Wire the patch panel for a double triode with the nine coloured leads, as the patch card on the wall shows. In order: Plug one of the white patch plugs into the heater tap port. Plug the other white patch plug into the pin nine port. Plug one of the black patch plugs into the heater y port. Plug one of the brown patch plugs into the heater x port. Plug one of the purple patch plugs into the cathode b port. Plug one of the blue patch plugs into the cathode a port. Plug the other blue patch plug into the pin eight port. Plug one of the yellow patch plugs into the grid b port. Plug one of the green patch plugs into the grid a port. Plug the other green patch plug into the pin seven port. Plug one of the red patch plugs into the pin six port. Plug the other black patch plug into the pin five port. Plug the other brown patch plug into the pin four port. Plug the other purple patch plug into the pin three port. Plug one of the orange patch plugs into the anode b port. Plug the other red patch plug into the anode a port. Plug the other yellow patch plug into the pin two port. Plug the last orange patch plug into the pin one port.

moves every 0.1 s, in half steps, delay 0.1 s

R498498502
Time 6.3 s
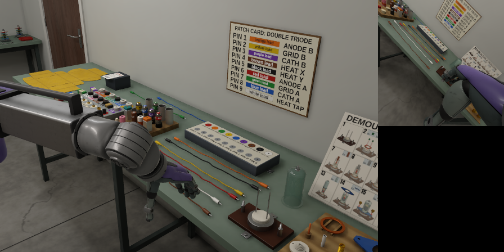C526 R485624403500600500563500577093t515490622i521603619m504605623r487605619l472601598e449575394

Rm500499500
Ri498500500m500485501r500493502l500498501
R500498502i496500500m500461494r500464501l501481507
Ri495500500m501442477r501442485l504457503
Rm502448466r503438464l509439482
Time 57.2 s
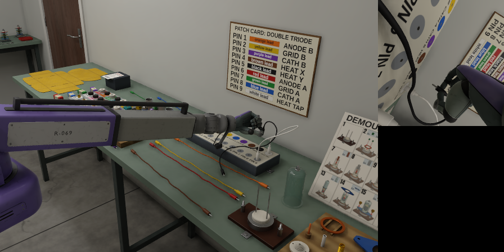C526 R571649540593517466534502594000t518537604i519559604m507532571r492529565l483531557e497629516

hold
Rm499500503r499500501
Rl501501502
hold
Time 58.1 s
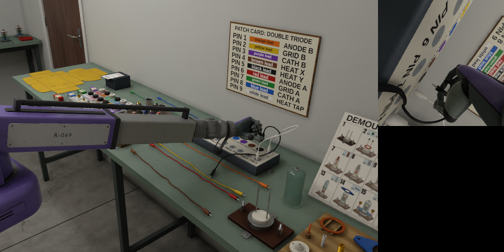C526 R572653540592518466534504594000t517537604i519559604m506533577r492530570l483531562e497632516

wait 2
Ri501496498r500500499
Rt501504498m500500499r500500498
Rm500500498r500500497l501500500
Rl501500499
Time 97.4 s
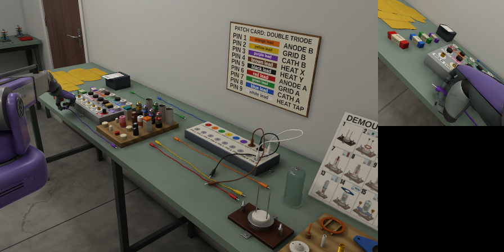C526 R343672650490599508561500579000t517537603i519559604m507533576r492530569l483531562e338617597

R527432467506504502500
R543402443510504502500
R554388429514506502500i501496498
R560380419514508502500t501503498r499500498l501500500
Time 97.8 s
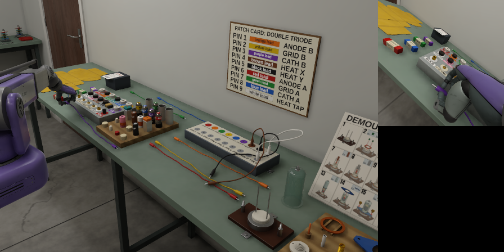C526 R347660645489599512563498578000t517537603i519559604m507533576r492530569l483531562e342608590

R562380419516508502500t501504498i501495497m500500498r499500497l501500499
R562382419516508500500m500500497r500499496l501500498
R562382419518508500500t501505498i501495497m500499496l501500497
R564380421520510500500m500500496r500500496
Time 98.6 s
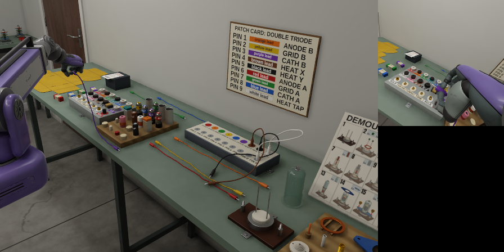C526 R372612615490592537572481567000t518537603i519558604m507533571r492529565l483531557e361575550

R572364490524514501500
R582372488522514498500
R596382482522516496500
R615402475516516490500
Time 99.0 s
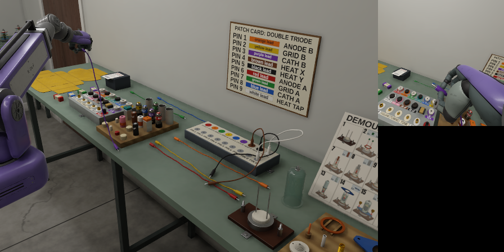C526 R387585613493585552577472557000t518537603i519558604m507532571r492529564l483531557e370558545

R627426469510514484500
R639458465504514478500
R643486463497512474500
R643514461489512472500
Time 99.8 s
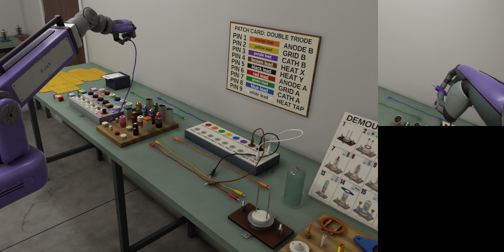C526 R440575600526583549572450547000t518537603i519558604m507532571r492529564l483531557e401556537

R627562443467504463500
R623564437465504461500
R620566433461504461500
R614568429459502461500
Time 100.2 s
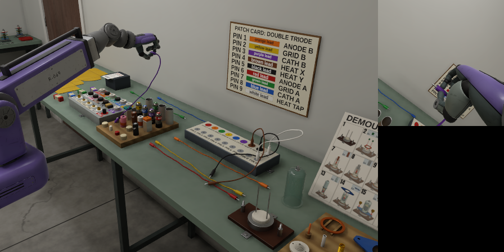C526 R467587588548582530560444557000t518537603i519558604m507532571r492529564l483531557e416566533

R610572424455502461500
R606576420451500459500
R602578418447500461500
R602582422445500461500
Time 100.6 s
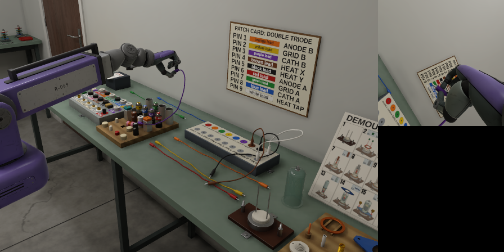C526 R489601573570572506546449573000t518537603i519558604m507532571r492529564l483531557e428580527

R606586432443500463500
R615586457445500467500
R625586477451500471500t501507496i501495498m500500499
R630586491455500475500
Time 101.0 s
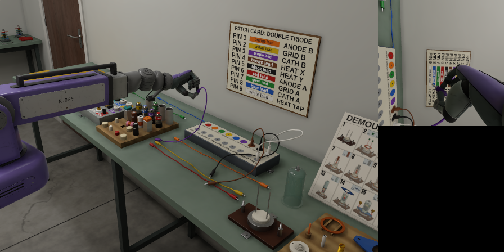C526 R512617559586549483535470589000t518537603i519558604m507532571r492529564l483531557e443596523

R628588495458500479500
R628590497462502481500
R624590497468502483500
R612588497474502487500
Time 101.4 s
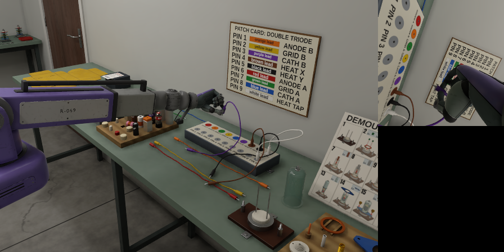C526 R538634557592528471532492594000t518537603i520559604m507532570r492529564l483531557e465614529

R590580496482502492500
R558568497490502498500
R528550501
R508528500498500502500
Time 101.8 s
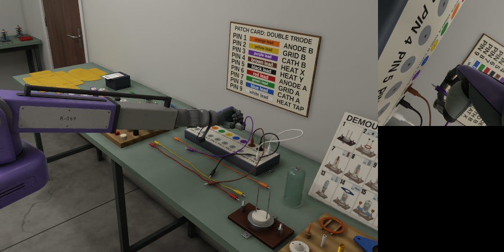C526 R557651556593517467533503594000t518537603i520559604m507532570r492529564l483531557e482630532

Rt501504498i500496498
Rt501502499i500498499m500500503r499501500l501500502
R498498498m500500505r499501502l501500504
Rt500503499m500501506r499501503l501500505
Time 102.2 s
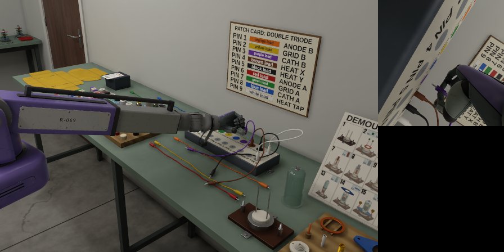C526 R558654556593518467533504594000t518537603i519559605m507532570r492529564l483531557e483633533

Ri500497498r499500503
hold
hold
Rt501504498i501496498m500500501r500500499
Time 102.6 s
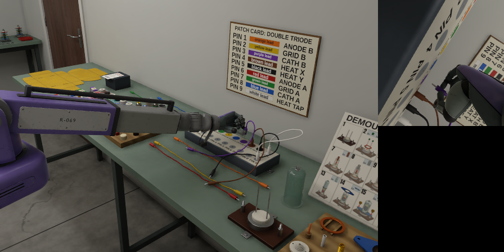C526 R558654556593518467533504594000t518537604i519559604m507533576r492529569l483530561e483633533

Rm500499500r500500498
Rm500500499r500500497l501501500
hold
Rl501500499
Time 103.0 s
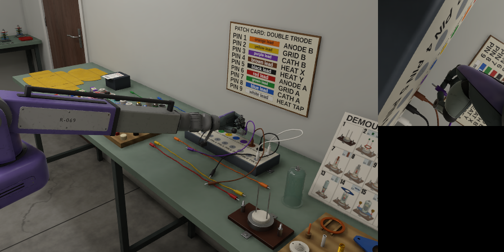C526 R558654556593518467533504594000t518537603i519559604m507533575r492529568l483531561e483633533

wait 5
R498498498
hold
hold
R498500498
R498510498
R498520496
R498522496
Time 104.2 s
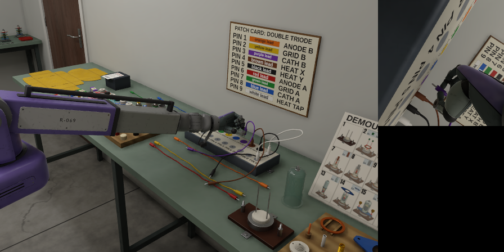C526 R557655556593518467533504594000t518537603i519559604m507533575r492529567l483530560e483633533

R500516496
R500510498
R500506498
R498504498
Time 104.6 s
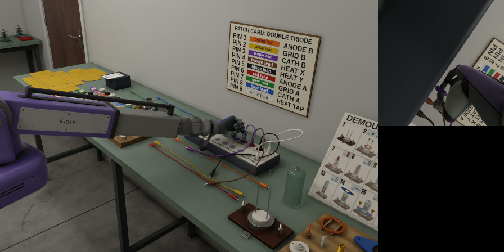C526 R558659556593518467533504594000t518537603i519559604m507533575r492529567l483530560e483637532

R498504498
hold
hold
hold
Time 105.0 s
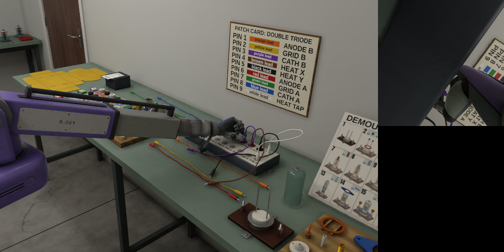C526 R557660556593518467533504594000t518537603i519559604m507533575r492529567l483530560e483638532

R498498500t500508496i501493496l501501501
R496500500t501512493i502488493m500500499
R496500500t502515491i503486491m500500498r500500497l501500500
R496500500m500499497r500500496l501500499
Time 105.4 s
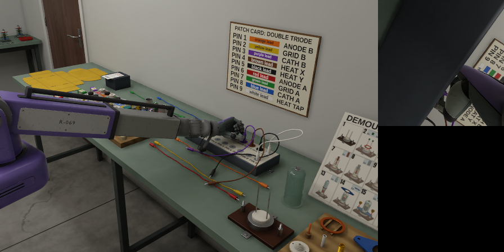C526 R557661556593518467533504594000t518538603i519558604m507533574r492529567l483531560e483638533

R498502500502500502500m500499497l500500498
R498506498502500504500m500500497
R498508498502500506500t502515490m500500498
R500508498502500508500t503518487i504485489l501500500
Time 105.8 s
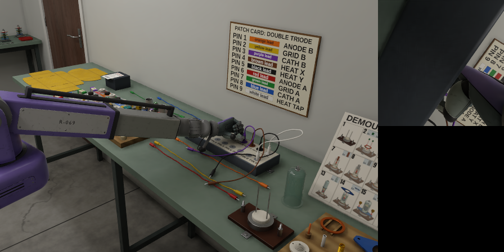C526 R557662556592520467533504594000t517538604i519558604m507533571r492529565l482531558e483638533

R500508498504502508500t503520485i504483487
R500508498504502508500t504523482i505480485r500500498l501500500
R500510498502500506500t505525479i505479483
R500512498t506527475i506477480
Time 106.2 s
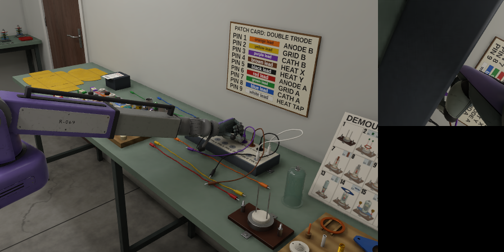C526 R557663556591526466534504594000t516539604i519557603m507533570r492529564l483531557e483637533

R500512498t506528474i506477479
R500512498
hold
hold
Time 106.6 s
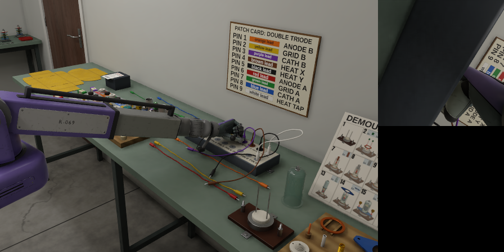C526 R556664556591526467533504594000t515539604i519557603m507533570r492529564l483531557e484638533

hold
R502506498t504516488i503486491r500500499
R502502498t501500500i500499500r500500501
Rt500499500i500501500r499500500
Rr500500499
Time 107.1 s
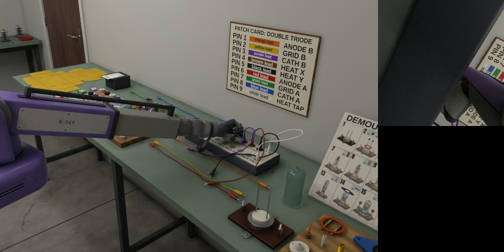C526 R556664556591527467533504594000t515538604i519558603m507533570r493529564l483531557e484638533

Rt500499499i500501500r500500499
Rt500499500i500501500
Rt500495500i499505501m500500501r500500501l500500501
R502498498t501491501i499509502m500502505r499501507l500500502
Rt501490501i498509502m499501510r499500506l500501509
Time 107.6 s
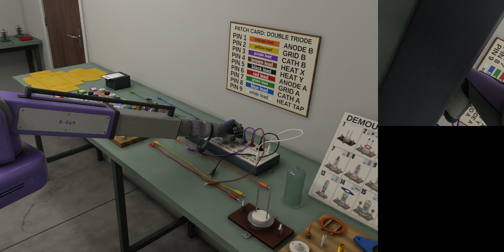C526 R557665556591526467533504594000t515536604i519560603m507533570r493529564l483531557e484638532

Rt502495500i499504501m500501507l500500506
Rt502500499i500499500m500500508r500501504l500500505
R496494500i500498500m500501506r500501503l500500502
R488480502r500501503l500501502
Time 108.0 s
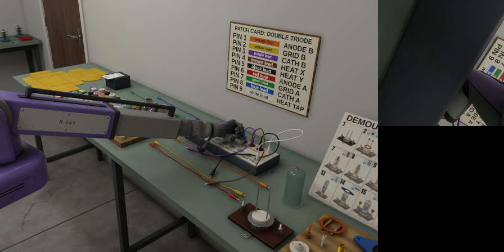C526 R557665556591526467533504594008t517528604i518568605m507534579r492529571l482531563e484638533

R476464509m499501503r499501503l500501502
R451446523502496500500m500501503r499501503l500501502
R427440538504492498500m500501502r500501504l500501505
R409448552506488500500l500501502
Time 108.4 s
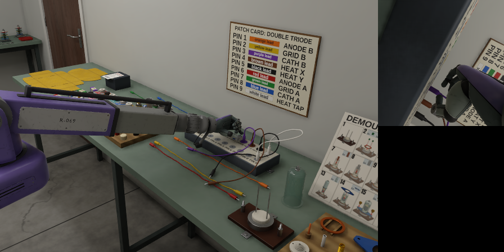C526 R552658559591526468532504595006t518529604i518567605m506534585r491531575l482532566e479633534

R403462562510488506500m500502501l500501502
R402470568518490516500l500500502
R402476570527494529500
R402476572535498539500
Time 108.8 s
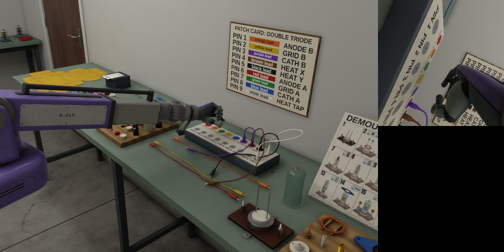C526 R533650571592533477525498597007t518529604i518566605m507536586r492531578l482533569e463624539

R404478572539502549500
R406478572541508555500
R406480572541514561500
R406480572541520565500
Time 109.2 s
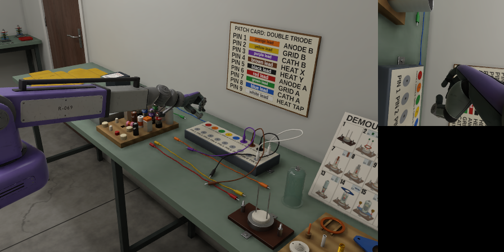C526 R513647586576564488530482594007t518529604i518566605m507537586r492531578l482532570e452612546

R408482572537524567500
R410484572533528567500
R408486574527532567500
R408486572521532560500
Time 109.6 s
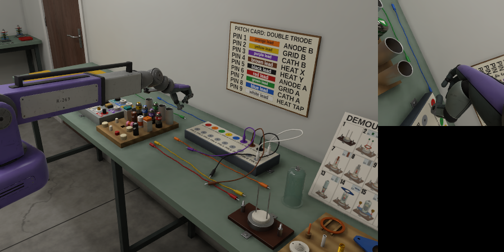C526 R492645601539592498554479582007t518529604i518566605m507537586r492531578l482532570e446601557

R406488574515532556500
R410488572509526546500
R412488568505522538500
R425490558503514528500
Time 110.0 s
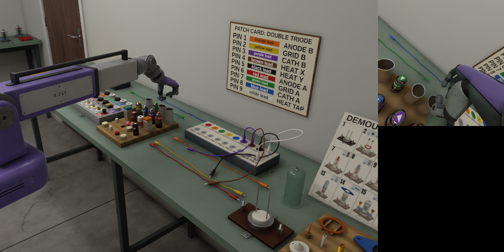C526 R472643617501600505575496566007t518529604i518566605m507537586r492531578l482532570e440593572

R441492543502506518500
R469496523502502508500
hold
hold
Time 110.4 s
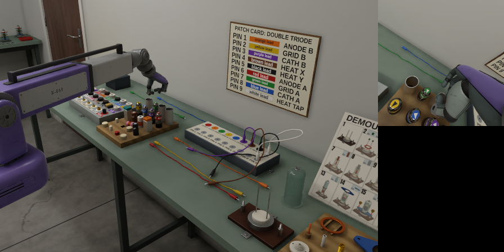C526 R459642627488599506579506561007t518529604i518566605m507537586r492531578l482532570e434590581

hold
R500496496
R500496496
R500496494
hold
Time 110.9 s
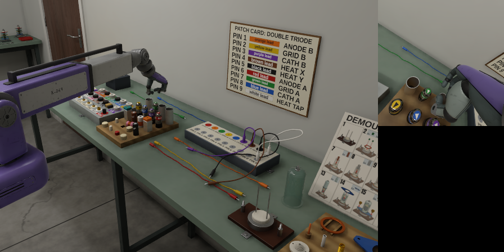C526 R459642627488599507579506561007t518529604i518566605m507537586r492531578l482532570e434590581

R502496496
hold
hold
hold
B503502500
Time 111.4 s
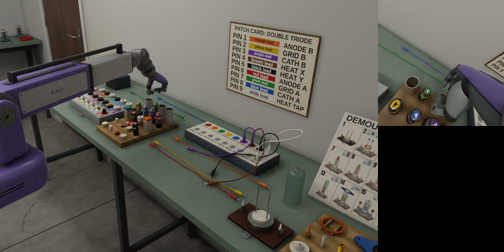C526 R459642626488599507579506561007t518529604i518566605m507537586r492531578l482532570e434590581

B510507500
B521515500
B532523500
B541529500
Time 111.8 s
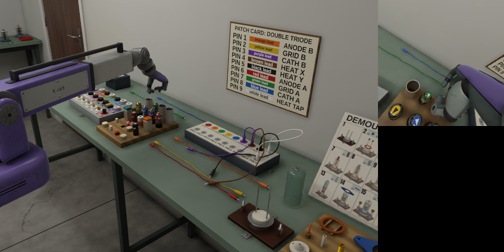C526 R460641631488599507579506561007t518529604i518566605m507537586r492531578l482532570e435590586

B548533500
B551535500
B551536500
B549534500
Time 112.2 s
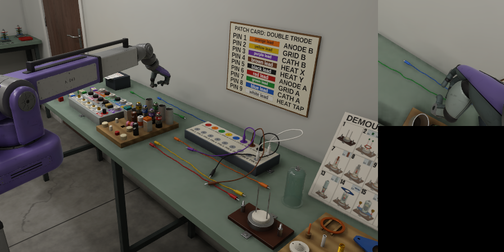C526 R462642655488599507579506561007t518529604i518566605m507537586r492531578l482532570e436590610

B544530500
B536525500
B526519500
B516512500
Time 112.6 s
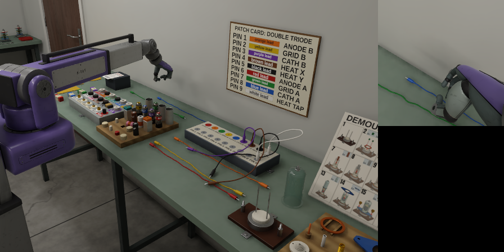C526 R464642679488599506579506561007t518529604i518566605m507537586r492531578l482532570e438590632

hold
hold
hold
hold
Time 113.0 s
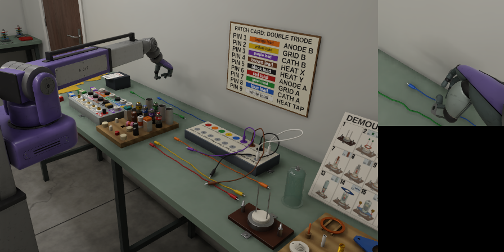C526 R464641683488599507579506561007t518529604i518566605m507537586r492531578l482532570e438590637

hold
hold
hold
R496512510
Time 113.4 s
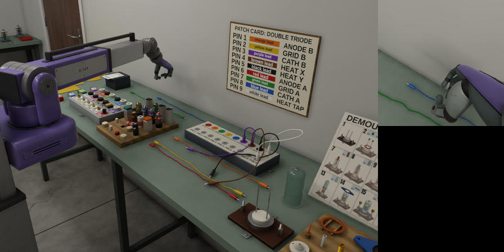C526 R464642683488599506579506561007t518529604i518566605m507537586r492531578l482532570e438590638

R491530526500498500500
R485552544
R483564556500498500500
R481574560502498498500
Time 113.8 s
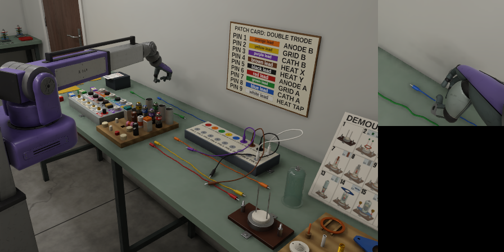C526 R462649690488599506579506561007t518529604i518566605m507537586r492531578l482532570e438595642

R483576556504498498500
R483580546
R487582536
R494572518500500500500
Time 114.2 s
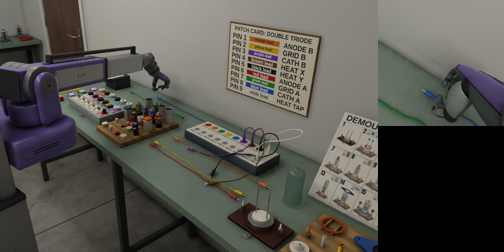C526 R458666701488599507578505562007t518529604i518566605m507537586r492531578l482532570e435609653

R498558506
R500538500
R500524498
R500510498500500500500
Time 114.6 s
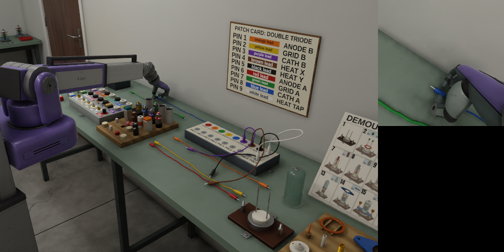C526 R457677703488599507578505562007t518529604i518566605m507537586r492531578l482532570e434621656

hold
hold
R500502496t500501500i500499500
R500506496t500502499i500497499m500499499r500500498
Rt500505498i501495498m500498496r500499496l501499497
